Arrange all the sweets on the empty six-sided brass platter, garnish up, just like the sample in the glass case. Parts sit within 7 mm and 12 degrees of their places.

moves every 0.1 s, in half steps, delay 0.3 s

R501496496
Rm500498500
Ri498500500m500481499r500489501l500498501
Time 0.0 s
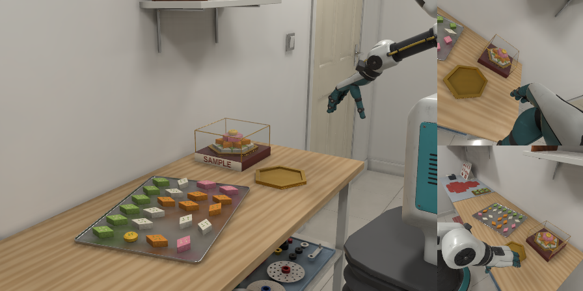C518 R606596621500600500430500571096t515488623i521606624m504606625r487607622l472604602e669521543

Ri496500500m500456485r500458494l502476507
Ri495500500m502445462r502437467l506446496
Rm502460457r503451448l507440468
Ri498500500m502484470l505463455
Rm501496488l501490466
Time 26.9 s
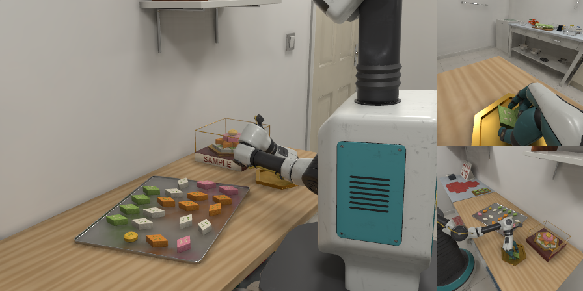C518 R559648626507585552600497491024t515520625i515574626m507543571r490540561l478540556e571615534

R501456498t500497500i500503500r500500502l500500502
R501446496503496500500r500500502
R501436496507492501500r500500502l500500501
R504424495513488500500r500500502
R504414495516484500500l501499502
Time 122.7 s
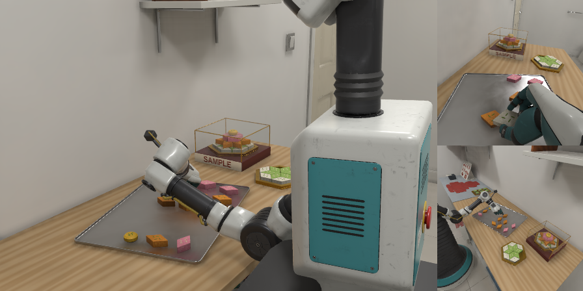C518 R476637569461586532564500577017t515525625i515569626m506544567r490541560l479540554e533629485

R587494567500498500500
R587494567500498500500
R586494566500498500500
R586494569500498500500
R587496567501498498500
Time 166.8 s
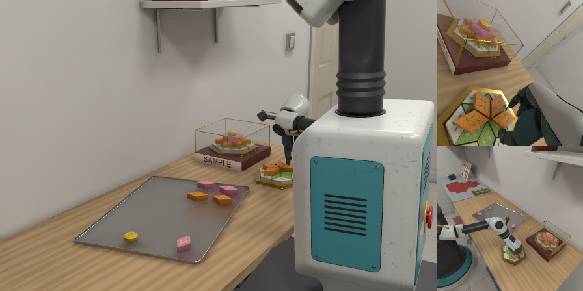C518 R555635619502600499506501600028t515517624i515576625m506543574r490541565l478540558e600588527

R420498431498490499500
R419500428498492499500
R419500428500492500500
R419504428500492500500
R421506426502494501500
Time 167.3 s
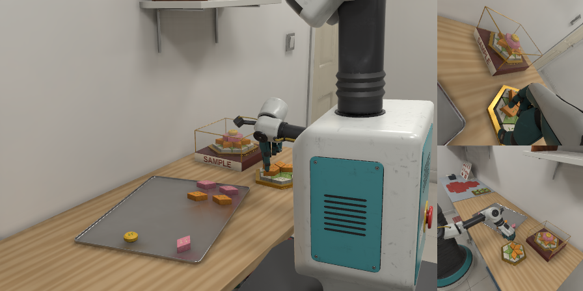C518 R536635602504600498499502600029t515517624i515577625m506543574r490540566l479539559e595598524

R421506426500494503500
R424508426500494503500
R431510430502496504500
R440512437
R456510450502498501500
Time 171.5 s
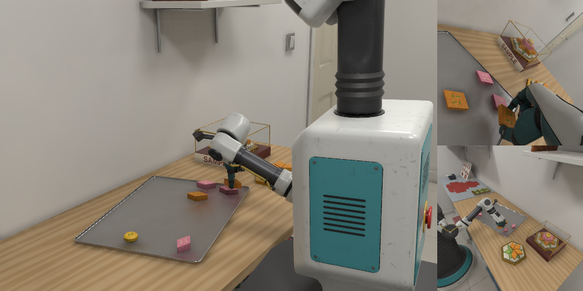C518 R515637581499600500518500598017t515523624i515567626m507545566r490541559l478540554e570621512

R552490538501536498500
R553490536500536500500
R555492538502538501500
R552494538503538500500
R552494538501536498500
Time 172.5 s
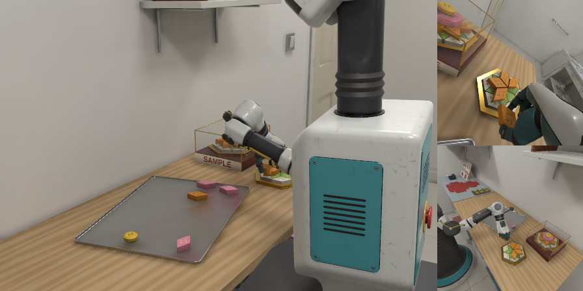C518 R544635604500600502579499561017t515523624i515567626m507545566r490541559l478540554e568609522

R532504518503520500500
R521504509501514498500
R509500502
Rt501507499i500495499
hold
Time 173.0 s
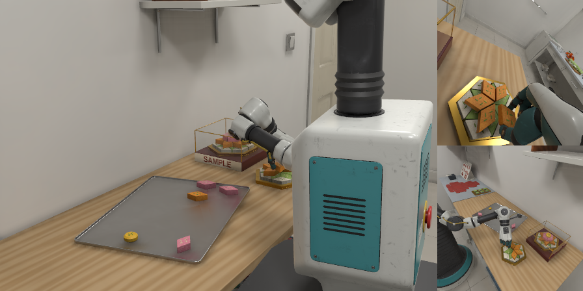C518 R553637611501600502591498542017t515523624i515567626m507545566r490541559l478540554e562603525

hold
R501508498
R501520498
R501524498
R501520496
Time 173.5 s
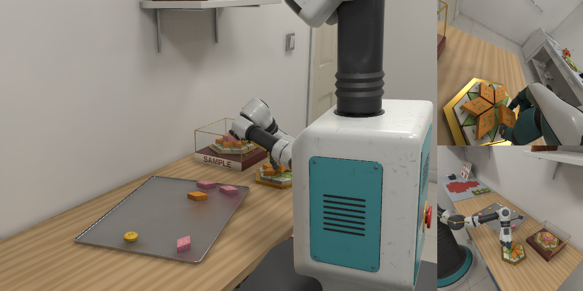C518 R553637611501600502591498542017t515524624i515567626m507545566r490541559l478540554e561603525

R500512497
R501506498t501504499i501495499
R501498498t500501500i500498500
R501494496t500499500i500501500
Rt500497500i500503500
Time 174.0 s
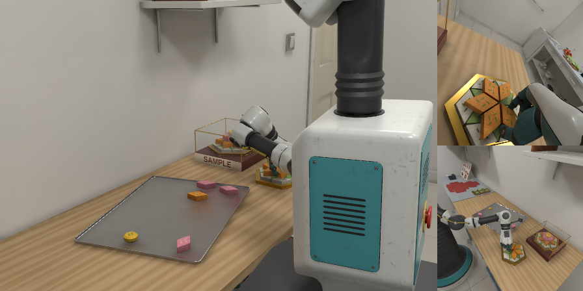C518 R553643611502600502591498542017t515524624i515567626m507545566r490541559l478540554e559604524

Rt500495500i500505500
Ri500506500m500500502r500500502l500500502
Rt500499500i500504500m500499505l500500503
R500492497m500500505l500500503
R500484497i500500499m500499505r500500502
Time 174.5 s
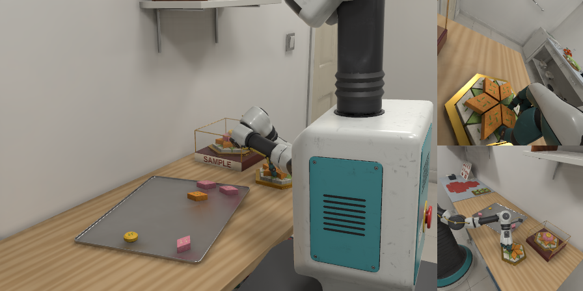C518 R553643611501600502591498542025t515519625i515573626m507545567r490541559l478540554e560605524

R501474496l500500502
R504464495r500500502
R498458493t499497500i500503500r500500502
R474466484500496500500r500500502
R448478472500492500500t500498500r500500502
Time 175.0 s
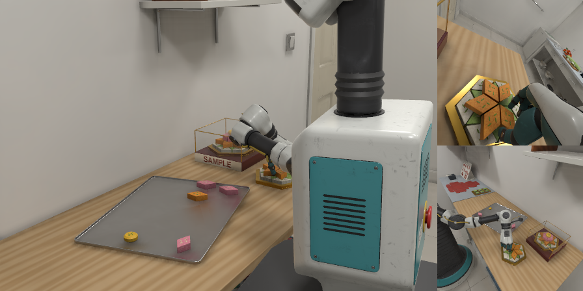C518 R553640612501600502591498542024t515519625i515574625m507543573r490541562l478540558e560603525

R425488461499488502500t500499500m500500501l501499501
R414490457499484502500r500499501
R409494453500482500500r500499501
R409496453500484500500
R409498453499484502500
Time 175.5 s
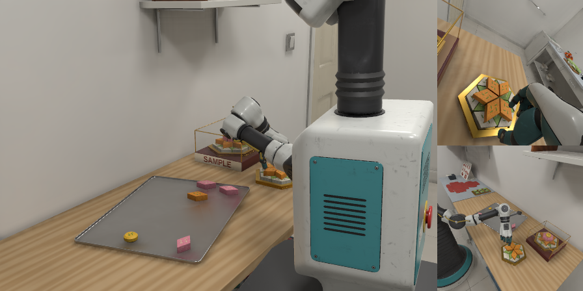C518 R541634606501600502588498548028t515517625i515577625m507543574r490541565l478540559e554606522

R411500454497484500500
R409502453499484502500
R406504453499482502500
R408504455500482500500
R412504456500484500500
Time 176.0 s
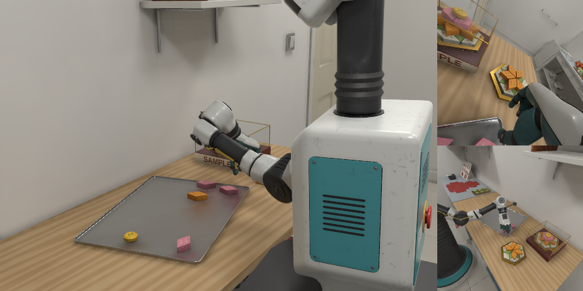C518 R517635594501600501579499561028t515517625i515577625m507543574r490540566l478539559e539610513

R418506458499486502500
R427508463499486502500
R440510469500488500500
R458510475500492500500
R477504486
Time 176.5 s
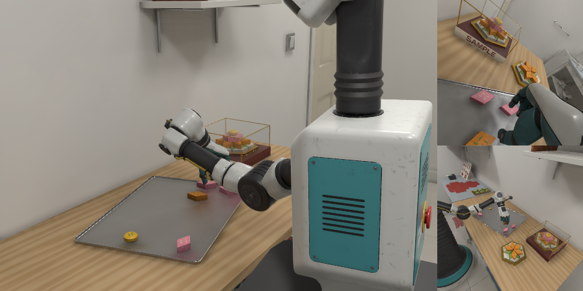C518 R491637582500600500568500573028t515517625i515577625m507543574r490540566l478539559e525610504

hold
hold
hold
hold
R503514497
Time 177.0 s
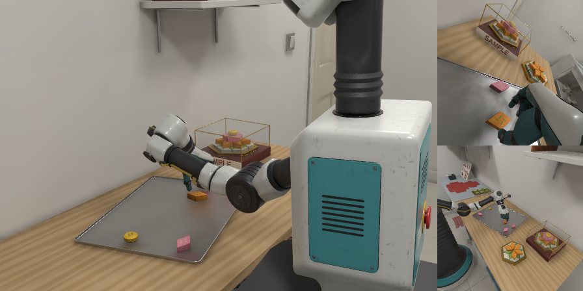C518 R485639579500600500566500575028t515517625i515577625m507543574r490540566l478539559e522609502

R503530497
R501532496
R500522497502498501500t500506500i500496500
R500512497
Ri500496500
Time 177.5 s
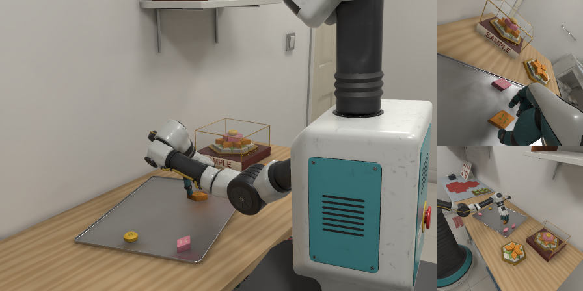C518 R485644579500600500566500575028t515517625i515577625m507543574r490540566l478539559e522611501

Rt500505500i500496500
Rt500504500i500496500
Rt500505500i500496500
Rt500500499i500496500
Rt500504499m500500499
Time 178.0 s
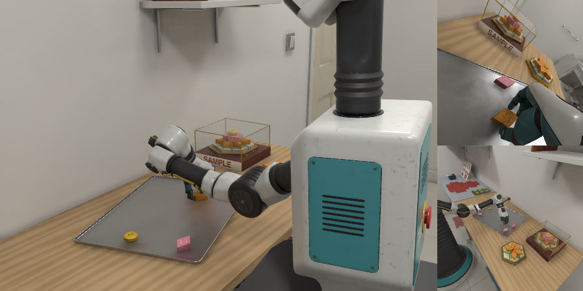C518 R485646579500600501565500576018t515524625i515571625m507543574r490540566l478539559e523612500

R501488498t501506499i501495499m500500497r500500497l500500498
R501478498i501496499l501500497
R501462498t501507499i501495499m500500497r500500497
R507454498500502500500t500506499m500500497r500500497l501501498
R526460509499504502500i500494499m500500497l500501498
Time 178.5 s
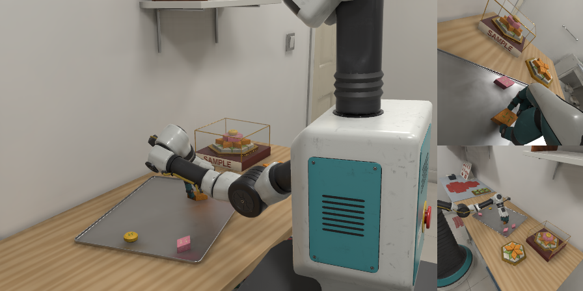C518 R485644579500600501565500576016t515526624i515570625m507543572r490540563l479539557e523611501

R552470519495508503500m500500497r500501498
R575478531495512503500
R589478537495514506500
R592482540495514506500m500501499r500501498l500500499
R593482538493514505500
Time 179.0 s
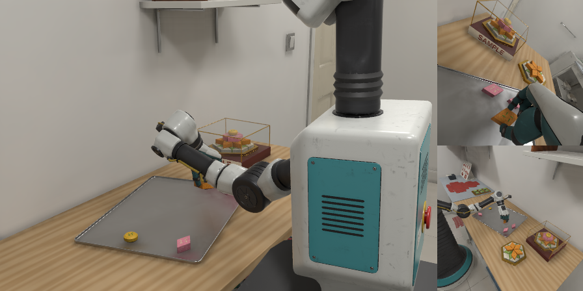C518 R495637583498600498569503572016t515526625i515570625m507543568r490541560l479540555e528610506

R593486538493514505500
R595486540495514506500
R595488540495514506500
R595490540495514506500
R595492540495516506500
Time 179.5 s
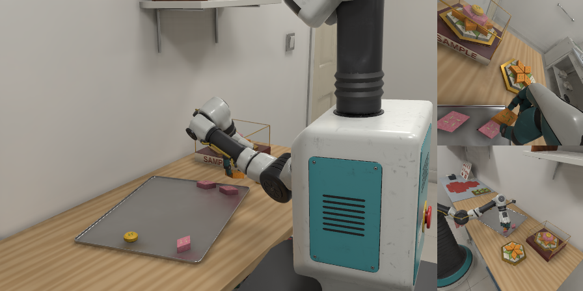C518 R519634595491599493578511562016t515526625i515570625m507544567r490542559l478540554e546609518

R596492538495514506500
R596494538498514506500
R595496540498514506500
R587498536496514507500
R578498531498512506500
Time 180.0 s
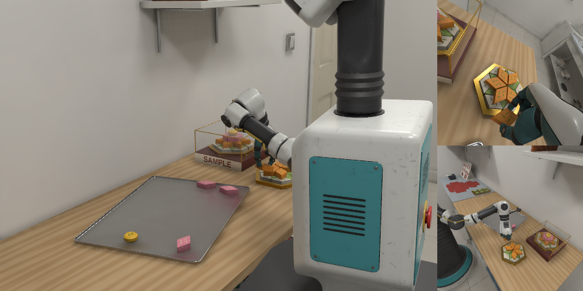C518 R546633607484598490585519549016t515526625i515570625m507544567r490542559l478540554e564602526

R562504523499510504500
R545506514499508502500
R525502505
hold
hold
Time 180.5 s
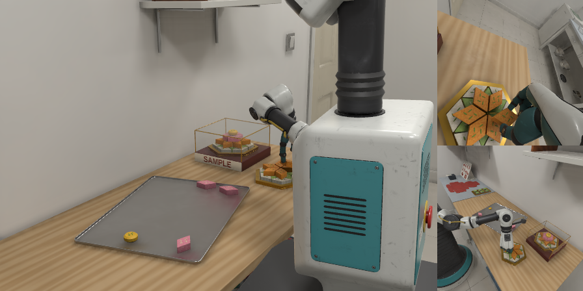C518 R563635615479597489588524540016t515526625i515570625m507544567r490542559l478540554e569594530

hold
R501496496502500501500
R501498496
R502508494501498498500
R501518493504496495500
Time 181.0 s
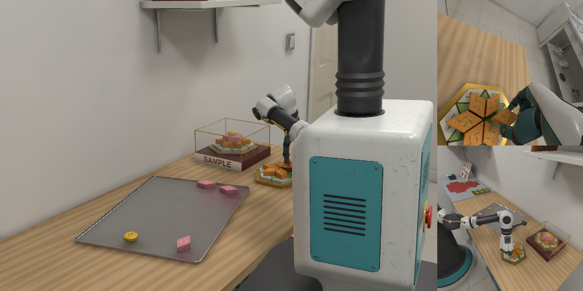C518 R563635615479597490588524541016t515526625i515570625m507544567r490542559l478540554e569594530

R499524494
R500520497
R498510499
R497502497t500504499i501496499
Rt500501500i500499500
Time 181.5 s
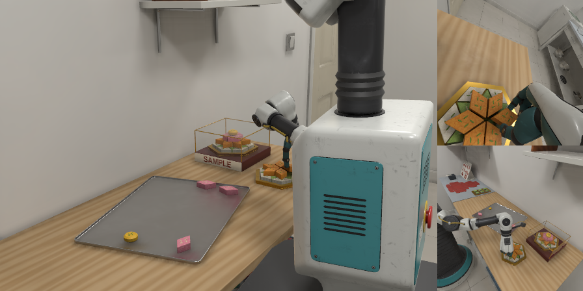C518 R563640615481598491588521543016t515526625i515570625m507544567r490542559l478540554e570596529

R499494494t500499500i500501500
R498494493t500497500i500503500
R496494492t500496500i500504500
R496496492
R496496492t500496500i500501500m500500503r500499503l500500502
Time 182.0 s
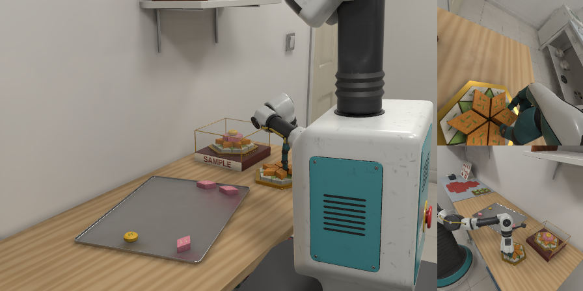C518 R562640615481598491588521543019t515524625i515572625m507544567r490542559l478540554e568596529

Rt500498500m500499505r500498503
Rm499500506r500498504
Rr500499503l500500502
Rm500500502
Rl500500502
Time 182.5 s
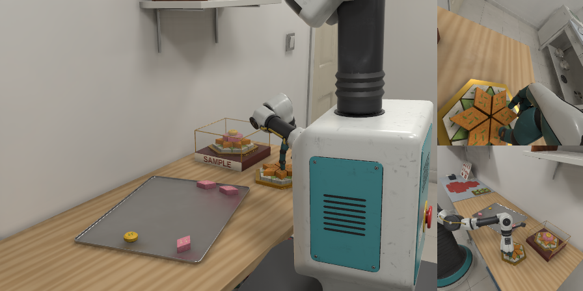C518 R561640615481598491588521543024t515520625i515574625m507543571r490540562l478540556e569597529

Rm500500501r500501502
R501494493l501499502
hold
hold
hold
R502484494
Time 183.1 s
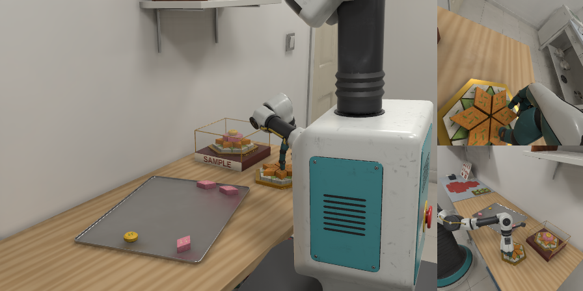C518 R561640614481598491588521543024t515520625i515574625m506544574r490540566l479539559e569597529

R502472494
R501462496
R497460495502498501500t500497500i500503500
R471470489506494499500
R439482483510490498500i500502500
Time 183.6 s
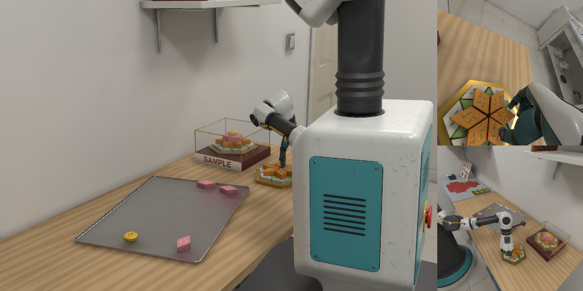C518 R561636614481598491588521543024t515520625i515574625m506544574r490540566l479539559e570596529

R410492477513486497500
R397498474513484497500
R390502473514482499500
R390504473516482500500
R391508475516482500500
